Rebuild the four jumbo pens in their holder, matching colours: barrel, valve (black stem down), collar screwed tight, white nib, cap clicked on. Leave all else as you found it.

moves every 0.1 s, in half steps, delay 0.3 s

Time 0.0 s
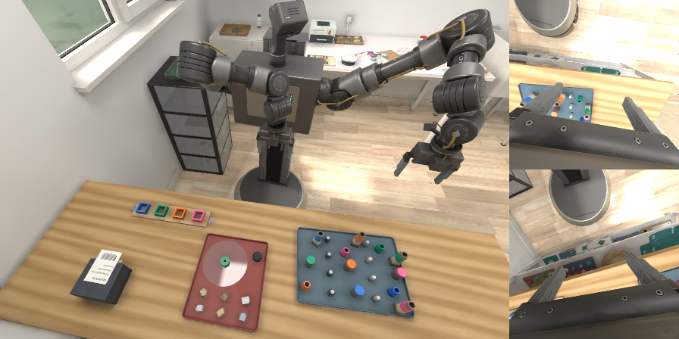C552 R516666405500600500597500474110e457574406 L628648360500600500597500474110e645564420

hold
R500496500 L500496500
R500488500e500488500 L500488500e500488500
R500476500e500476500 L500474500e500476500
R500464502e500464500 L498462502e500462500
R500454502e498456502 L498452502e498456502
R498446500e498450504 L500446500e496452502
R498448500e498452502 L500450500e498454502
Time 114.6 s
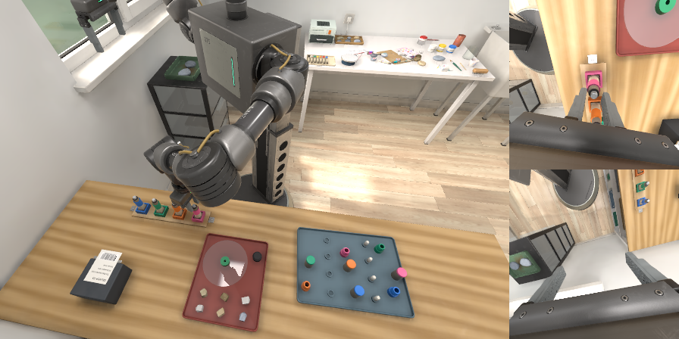C552 R382574445494600507477505403110e390501505 L439683357500600500455500411028e476585318

L584484467500494500500
L603500459500492500500e601496463
L612508456500492500500e610502466
L612508454500492500500e622502471
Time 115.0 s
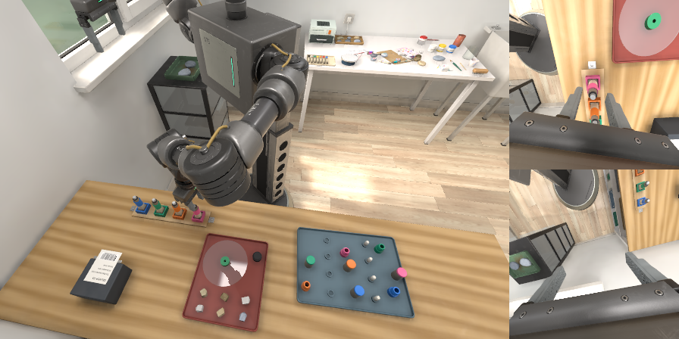C552 R382574446494600506477505403110e390501506 L448676353500600500457500410043e486580313

L608508454500492498500
L606508449500492498500
L608508450500492500500
L608510448500492500500
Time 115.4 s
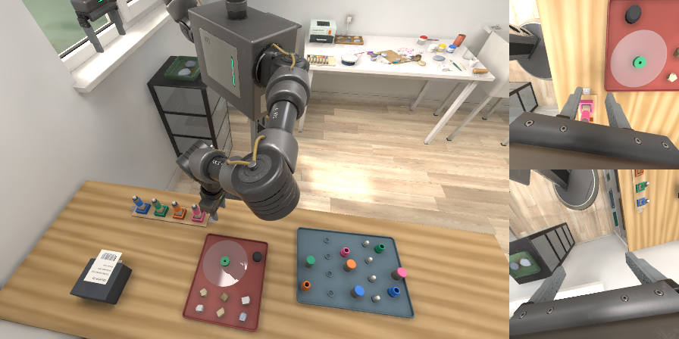C552 R382574445494600507477505403110e390501505 L470678343500600500463500407043e510581307

L610510452500492500500
L611508458500492500500
L613508464500492500500
L612508466500492498500
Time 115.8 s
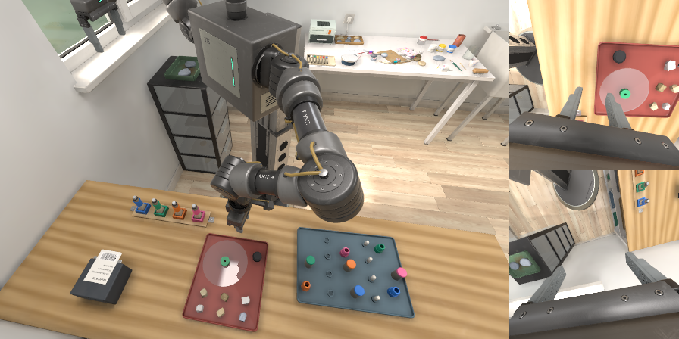C552 R382574445494600507477505403110e390501506 L492680333500600500468500405043e540583308

L612508466500492498500
L613508464498492500500
L611508462498492500500
L611508460498492500500e596512581
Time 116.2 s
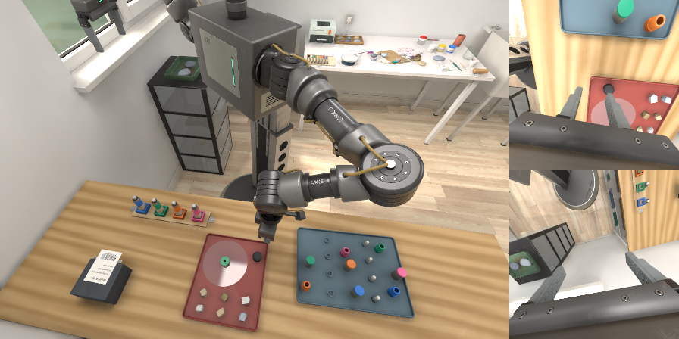C552 R382574445494600506477505403110e390501506 L514681325500600501473501404043e568585318

L611508458500492500500
L609510460500492500500
L611510458500492498500
L610508456500492498500e544508555
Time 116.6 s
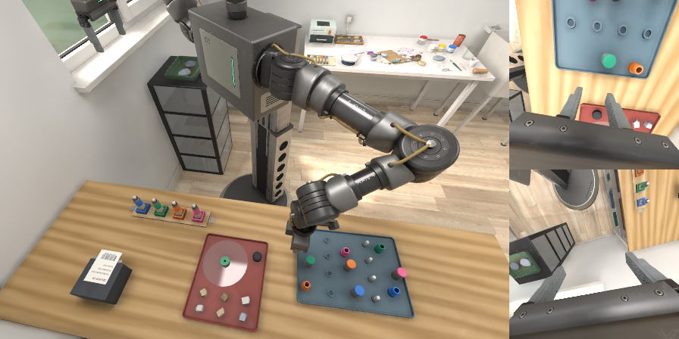C552 R382574445494600507477505403110e390501505 L536683317499600500478500402043e588587334

L610508456498492500500
L610508456498492500500
L611508458498492500500
L609508458500492498500e509500513
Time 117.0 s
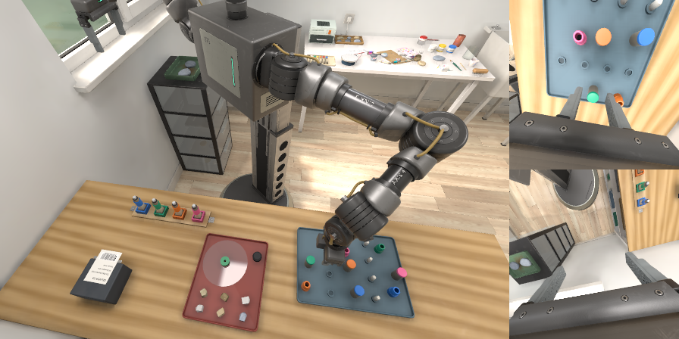C552 R382574445494600507477505403110e390501506 L558685308499600501484500401043e598588345

L612508456500492498500
L608508456498492500500
L608508456498492500500
L607510458500492498500
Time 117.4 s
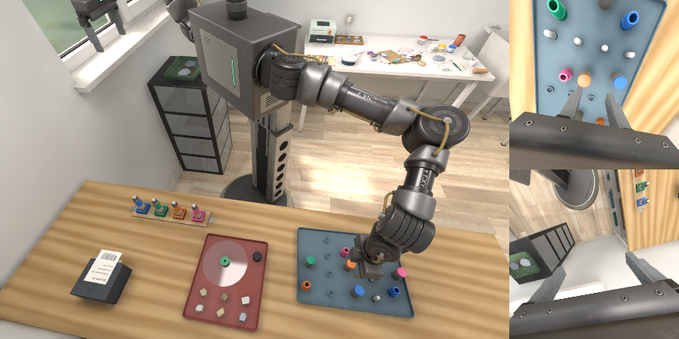C552 R382574445494600506477505403110e390501506 L581686299500600501489501401043e600588348

L595514462500494498500
L578518468498494498500
L549522479
L523524489
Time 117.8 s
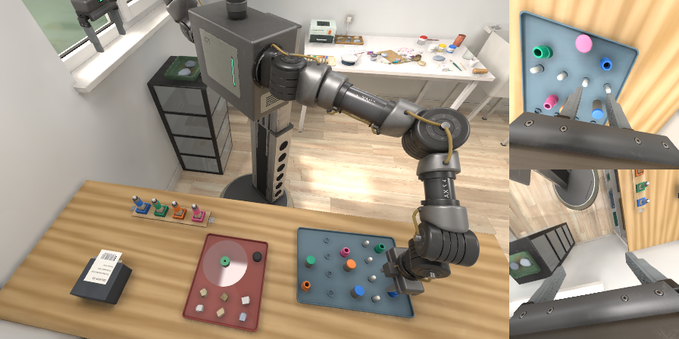C552 R382574445494600506477505403110e390501506 L601689291499600501495501400043e597587343

L506520497
L502512500
L500504500500500500500
hold
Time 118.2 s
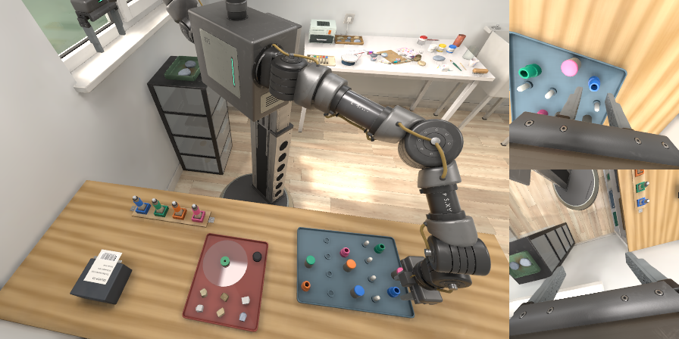C552 R382574445494600507477505403110e390501506 L608693288500600500496500400043e593589339

hold
hold
L500514500
L502528498e484502482
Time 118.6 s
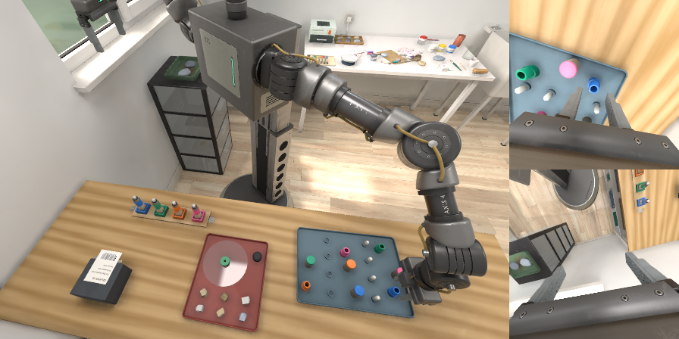C552 R382574445494600507477505403110e390501505 L608694288500600500496500400043e592589338

L505530492498500498500e473488471
L500528498e470478464
L496528504500500500500e468484466
L495532508
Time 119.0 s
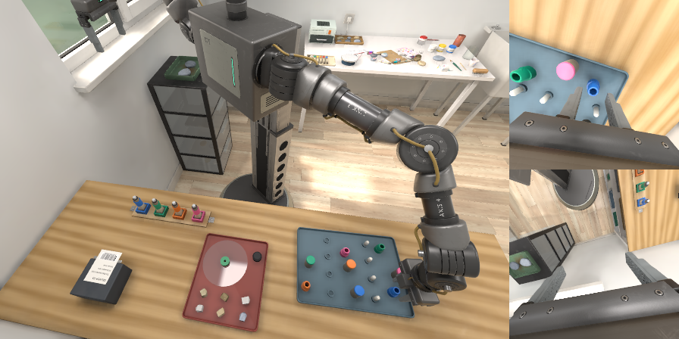C552 R382574445494600507477505403110e390501506 L609698287501600500496500400043e589589335

L500528502
L500528500
L500522502500500502500
L498516502
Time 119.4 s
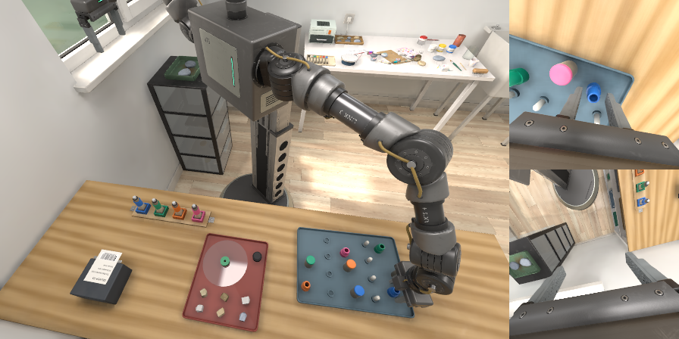C552 R382574445494600507477505403110e390501505 L608704288501600500496500400043e583588329

hold
hold
hold
L500500500500500500460
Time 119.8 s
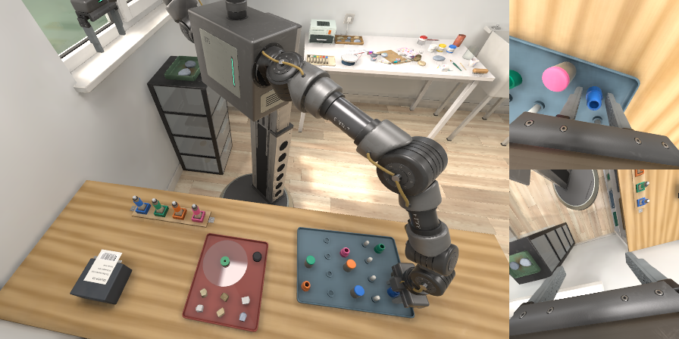C552 R382574445494600507477505403110e390501505 L608707288500600500496500400043e579591326

L500500500500500500460
L500500500500500500461
hold
hold
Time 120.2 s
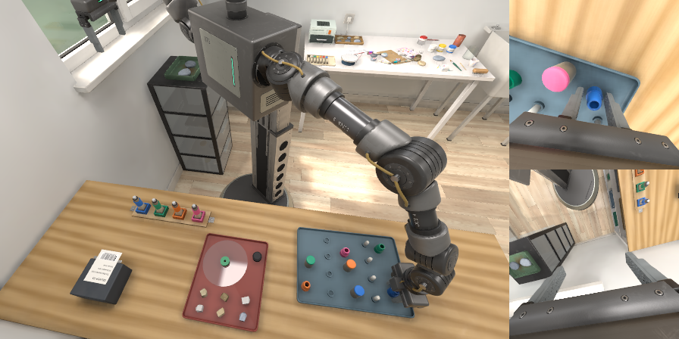C552 R382574445494600507477505403110e390501505 L608707288500600500496500400028e579591326

hold
L502478500
L500456500
Re500500498 L500428502500500500500e546446537
L496414504
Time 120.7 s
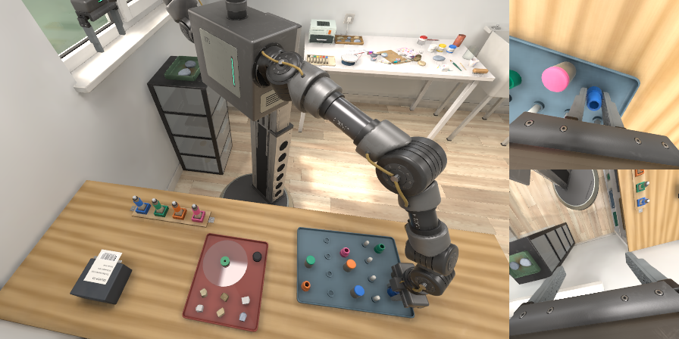C552 R382574445494600507477505403110e390501506 L608706288500600500496500400027e580590327

L479420510
L448442512500498502500
L417468523500494500500
L398482531500492500500
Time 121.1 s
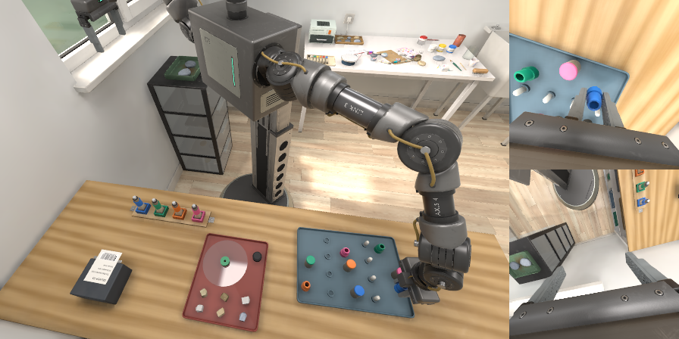C552 R382574445494600507477505403110e390501505 L607691289500600500496500400027e589579335

L387490536502492500500
L385492537502492502500
L385494537500492502500
L387494536500492502500
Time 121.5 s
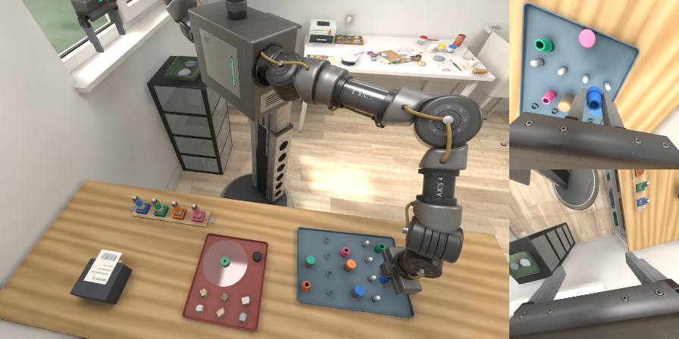C552 R382574445494600507477505403110e390501505 L589686295501600500500500400027e593573340

L385494535500492500500
L385494535502492500500
L385494537502492500500
L387494538502490502500
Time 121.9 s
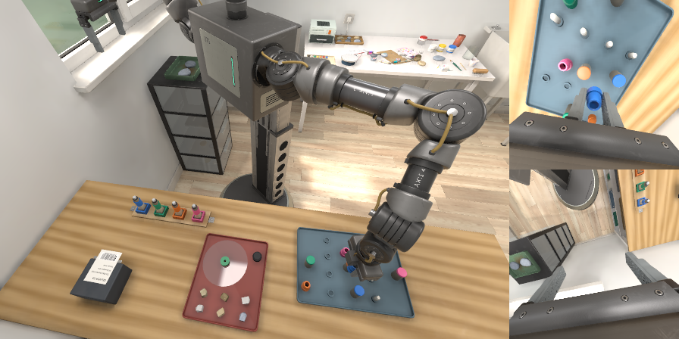C552 R382574445494600507477505403110e390501505 L566685302500600499506499400027e593573339

L389494538500490500500
L387494538500492500500
L385494537500492500500
L387494536500492500500
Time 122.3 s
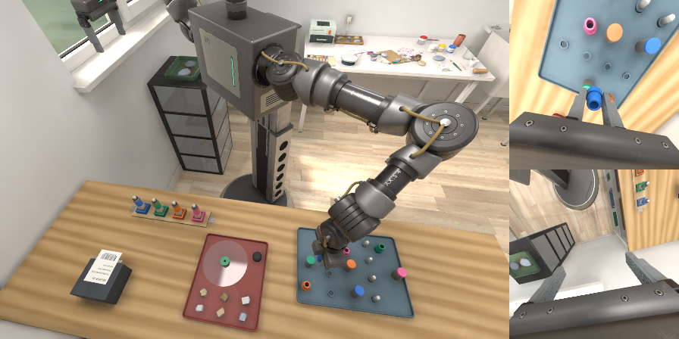C552 R382574445494600507477505403110e390501505 L544684310500600500513500401027e587577333

L387494536502492500500
L385494537502492500500
L387494538500492500500e404536443
L387494538500492500500e391530446
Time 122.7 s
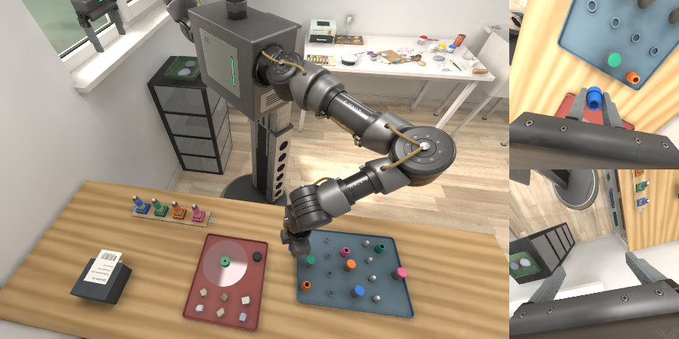C552 R382574445494600507477505403110e390501505 L521682318500600500518500402027e575586323

L388492534500492500500e383522451
L389494540502492500500e372514458
L387494538500492500500e366494461
L387492538500490500500e354478470
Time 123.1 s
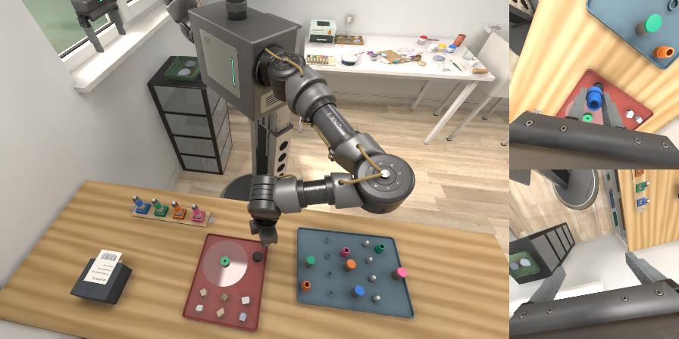C552 R382574445494600507477505403110e390501505 L499681325500600500523500403027e554592312

L387492536500490500500e355468480
L387492538500492500500e352462491
L387492538500492500500e361472503
L387492536500492500500e370486514
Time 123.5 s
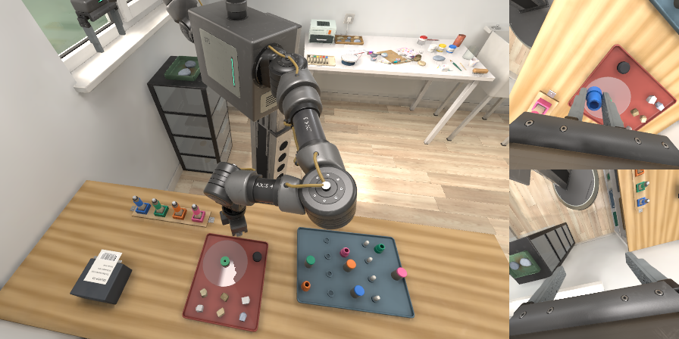C552 R382574445494600507477505403110e390501505 L476680333500600500529500404027e525589306

L387492538500492500500e383494519
L387494538500492502500e386496528
L389494538500492502500
L387492538500492500500
